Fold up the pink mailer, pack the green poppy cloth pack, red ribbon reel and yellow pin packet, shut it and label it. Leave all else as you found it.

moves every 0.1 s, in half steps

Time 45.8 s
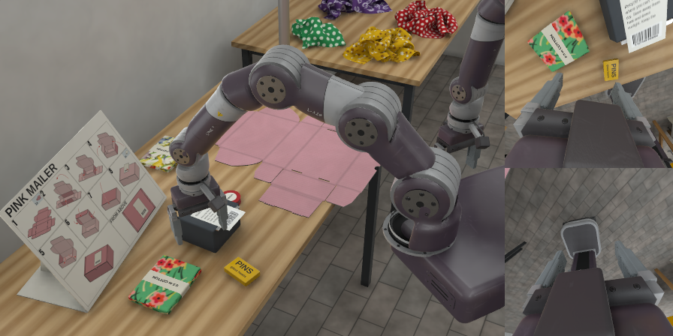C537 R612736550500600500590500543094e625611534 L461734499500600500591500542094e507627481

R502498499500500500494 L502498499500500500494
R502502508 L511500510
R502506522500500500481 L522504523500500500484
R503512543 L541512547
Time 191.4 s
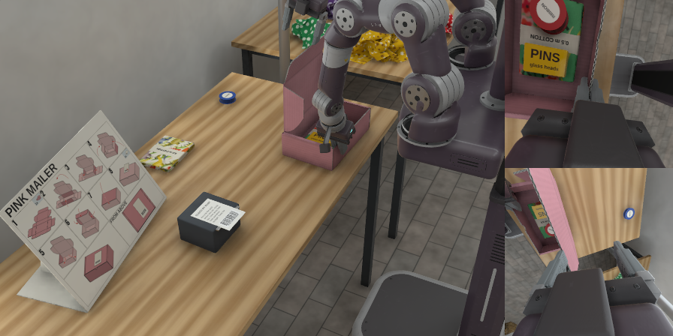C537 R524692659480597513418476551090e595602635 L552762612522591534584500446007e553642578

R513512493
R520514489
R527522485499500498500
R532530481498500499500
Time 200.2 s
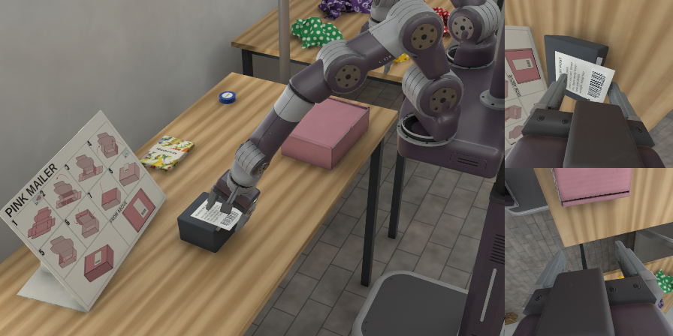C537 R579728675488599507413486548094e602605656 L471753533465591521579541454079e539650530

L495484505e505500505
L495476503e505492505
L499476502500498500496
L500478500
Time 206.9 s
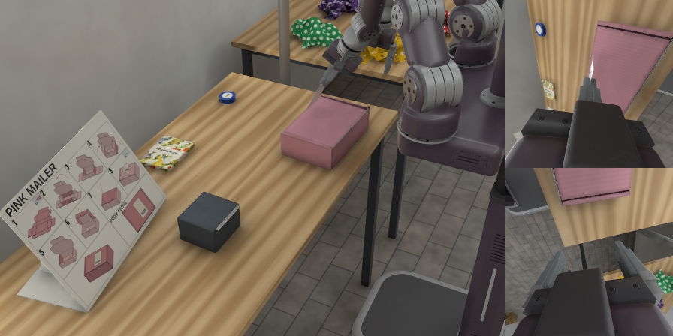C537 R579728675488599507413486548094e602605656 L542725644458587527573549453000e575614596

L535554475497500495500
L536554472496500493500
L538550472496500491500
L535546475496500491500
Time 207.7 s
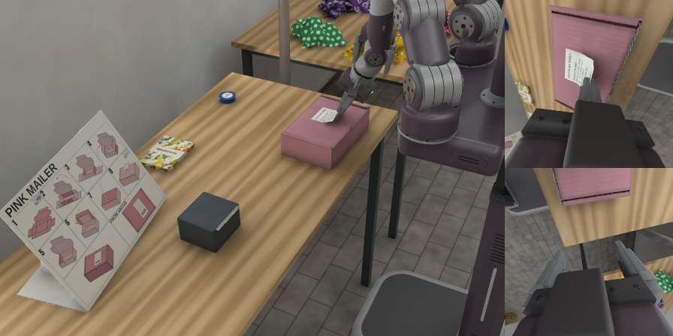C537 R579728675488599507413486548094e602605656 L553744637465591522577541451000e578625603

L492516502
L494514502
L494514502
L496512501
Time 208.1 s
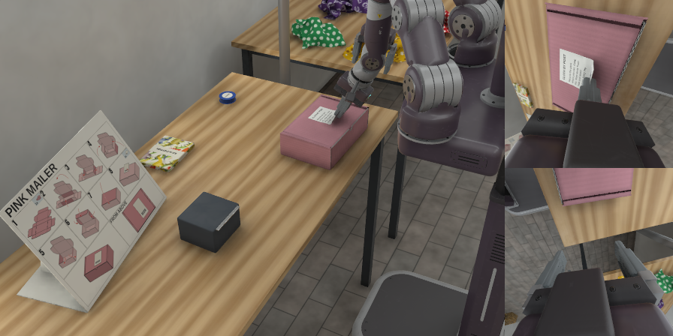C537 R579728676488599507413486548094e602605657 L551747638465591522577541451000e576628605

L498506501
hold
L499502498499500498500
hold
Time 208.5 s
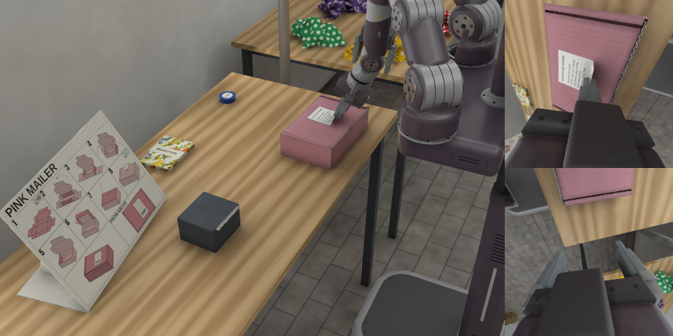C537 R579728675488599507413486548094e602605657 L551748638465591522577541451000e576629605

hold
L499500498509500496528
L499500498516500492540
L504496493518500489540
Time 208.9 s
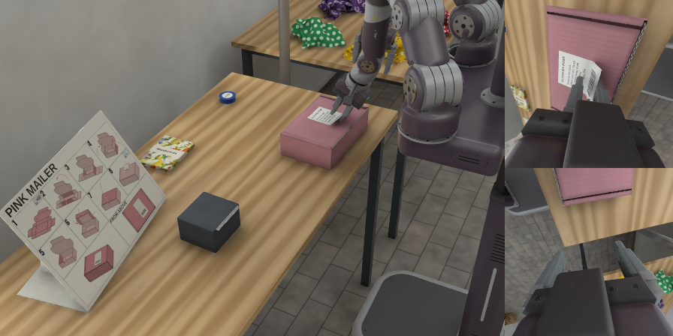C537 R579728676488599507413486548094e602605657 L551748638468591527578541453039e574629603

L513486486516500490520
L520470482511500493500
L523458484502500493494
L514468490493502489500
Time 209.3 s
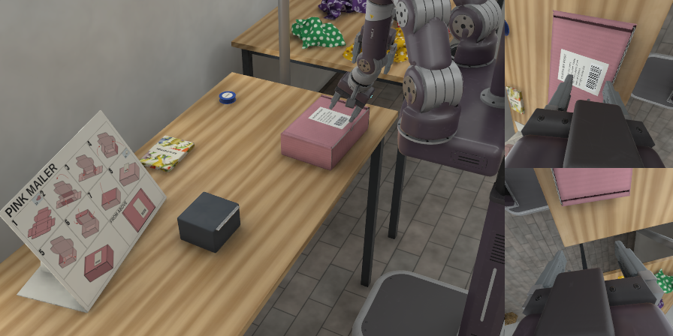C537 R579728675488599507413486548094e602605657 L554743635474590534580540456052e575624596

L501482498488502485500
L494492502487504483500
L492490502489504480500
L495490503489504480500
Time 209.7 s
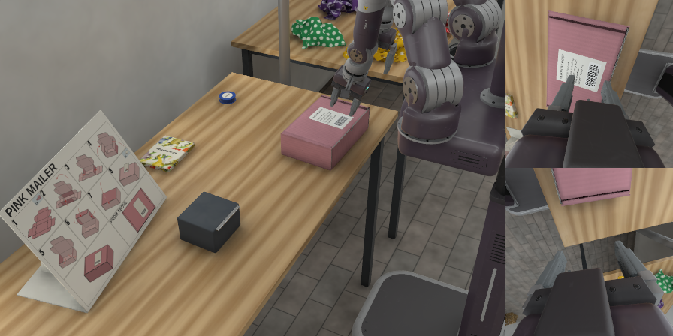C537 R579728676488599507413486548094e602605657 L554740636486595527583526451053e571621596

L497488505489504480500
L498492501487504481497
L493494498485504481500
L494494500488502485500
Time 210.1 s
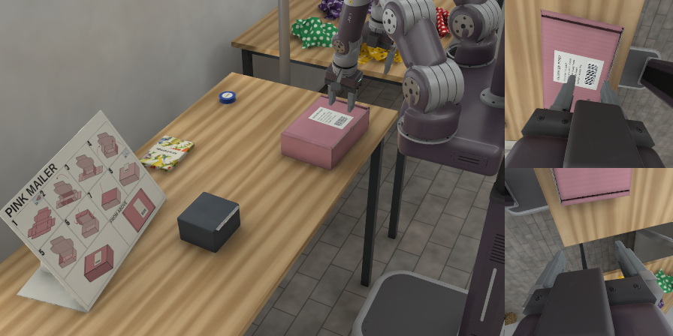C537 R579728676488599507413486548094e602605656 L553739637499598519584511447050e565620598

L496494499
L499496498
hold
hold
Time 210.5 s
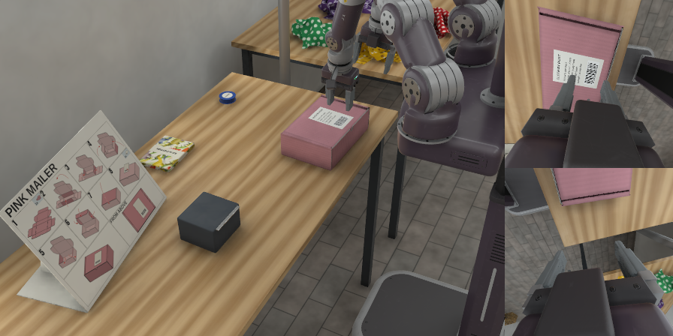C537 R579728675488599507413486548094e602605656 L552738637505599515584504447050e564620598

hold
hold
L498510501493500504495
L495524503484500508490
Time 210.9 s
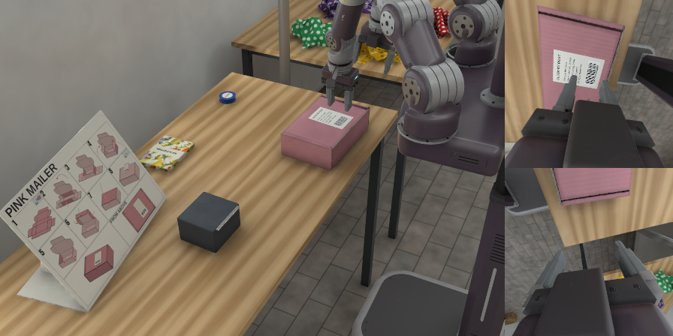C537 R579728675488599507413486548094e602605656 L552739637504599513584504447045e564621598

L493538506480500511500
L491542506484500510500
L494536502491500506500
L499526498
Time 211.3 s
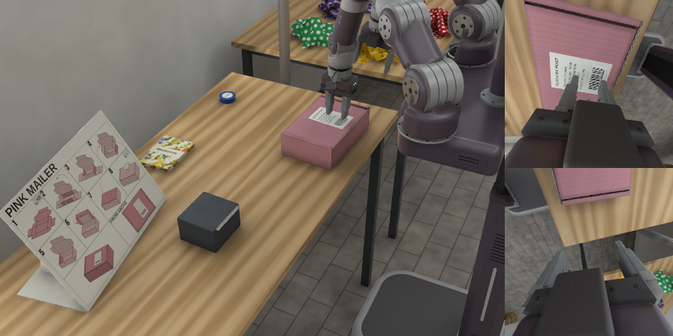C537 R579728676488599507413486548094e602605656 L551748639497600501584503446040e565629605

L501520496
L501518498500500500500
L502516499
L501512498
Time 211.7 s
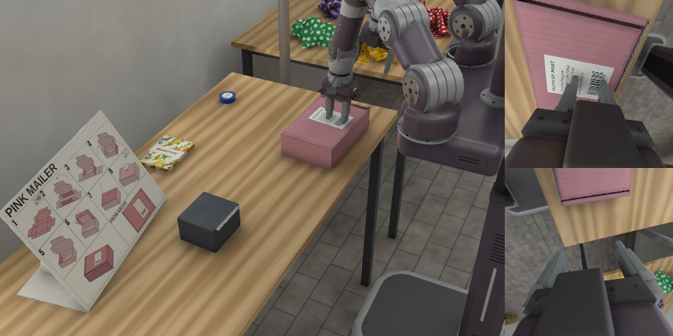C537 R579728675488599507413486548094e602605656 L551752638497600501584503446040e565633607

L501506498
hold
hold
L499500498
L494494500
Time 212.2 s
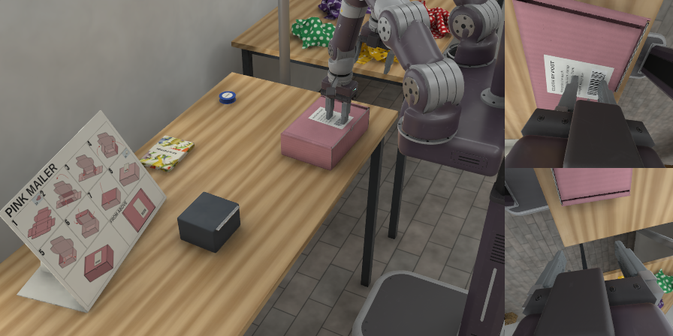C537 R579728675488599507413486548094e602605657 L551752638498600501584503446040e564633607

L482492509
L473494515
L480502509
L491508504
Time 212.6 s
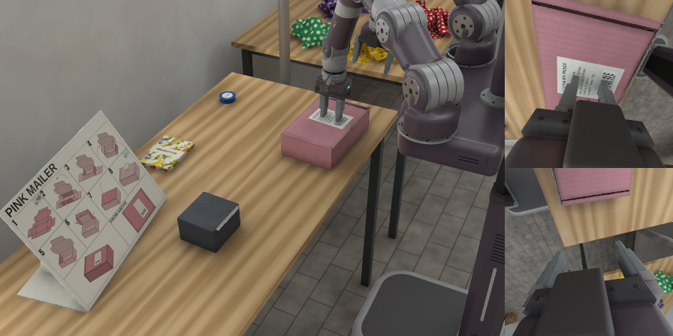C537 R579728675488599507413486548094e602605656 L546752641498600501584503446040e562635607

L498508499
hold
L498500501
L494494502
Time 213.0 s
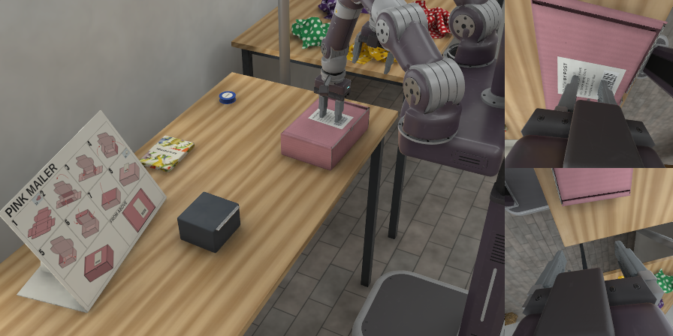C537 R579728675488599507414486548094e602605657 L546752641498600501584503446040e562635607

L482492511
L473494515
L478502510
L489508505
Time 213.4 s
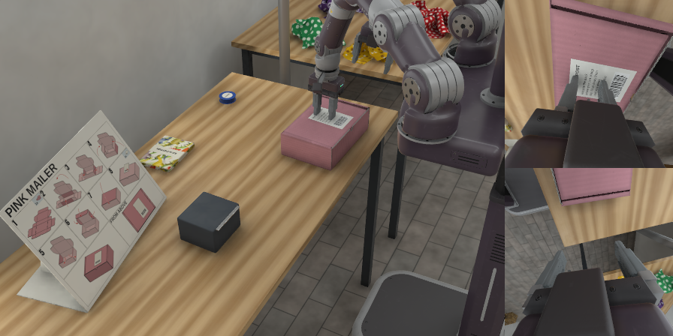C537 R579728675488599507413486548094e602605656 L542752644498600501584503446040e560637607

L498506501
hold
hold
L501488498
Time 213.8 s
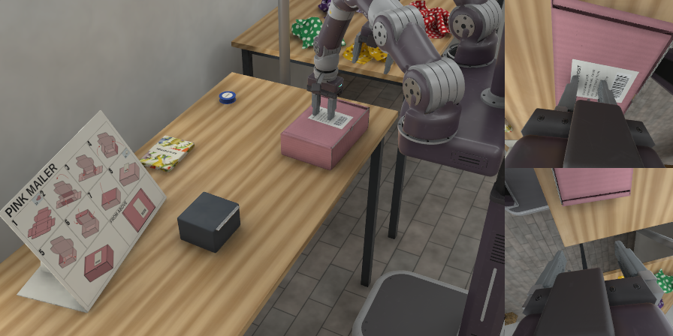C537 R579728675488599507413486548094e602605657 L541752644498600501584503446040e560637607

L504466493501500502514
L514440476
L523424455500500500532
L531420434
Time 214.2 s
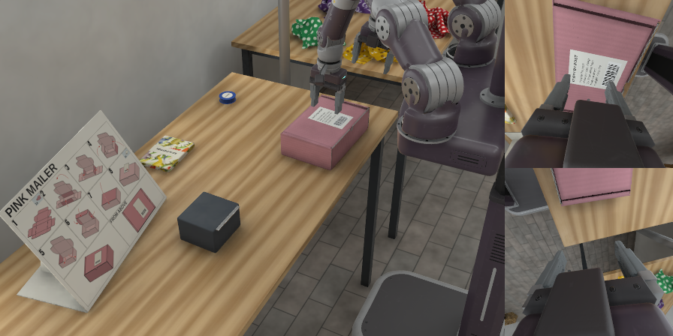C537 R579728676488599506413486548094e602605656 L543744642497600502584504446068e562627602

L533424421499500498514
L530434426
L523446438498500501504
L516464457
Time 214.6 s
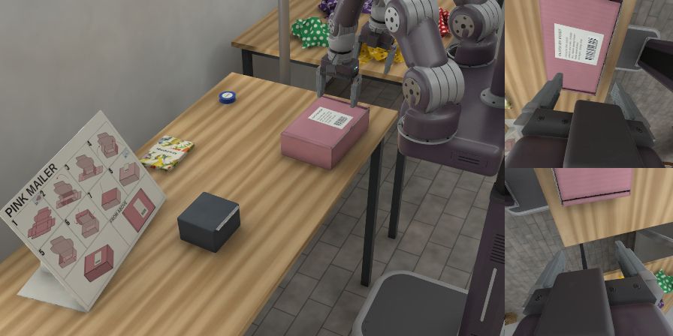C537 R579728675488599507413486548094e602605657 L549727626497600502584504446094e567611590

L512480474
L507490488
L503496495
hold
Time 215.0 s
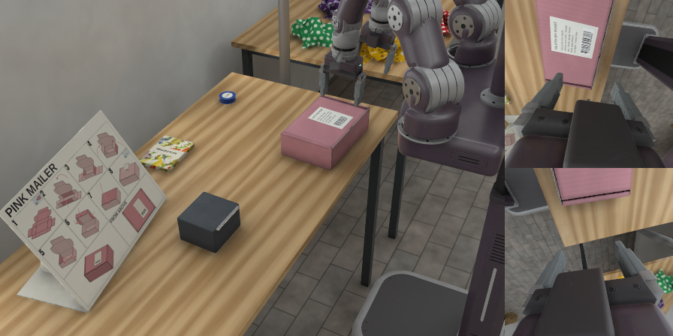C537 R579728675488599507413486548094e602605657 L551725623497600502584504446094e569608588

hold
hold
hold
hold
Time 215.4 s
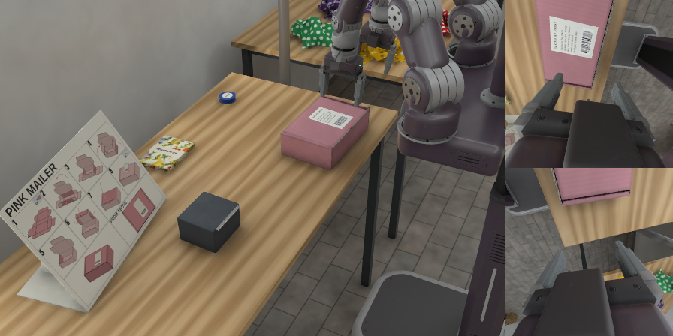C537 R579728675488599507413486548094e602605657 L551725623497600501584503446094e569609588

hold
hold
hold
hold
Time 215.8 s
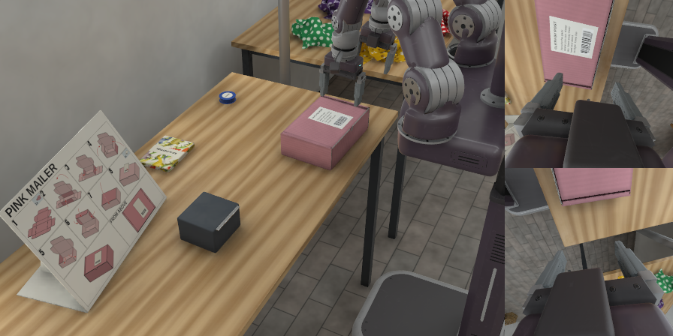C537 R579728675488599507413486548094e602605657 L551725623497600501584503446094e569609588

done
